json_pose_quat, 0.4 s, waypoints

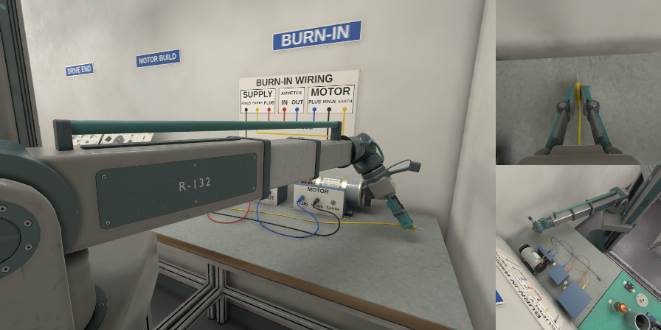R 765 318 55, 45 -38 -81, -65 -76 0, 11. Base. Camera 238 -257 337, 17 97 -19, 99 -17 0
{"arm": {"position": [0.765, 0.318, 0.055], "rotation": [0.104, 0.893, -0.330, 0.288], "gripper": 0.011}, "base": [0.000, 0.000, 0.000]}

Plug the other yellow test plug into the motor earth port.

{"arm": {"position": [0.724, 0.347, 0.091], "rotation": [0.042, 0.943, -0.132, 0.303], "gripper": 0.000}}
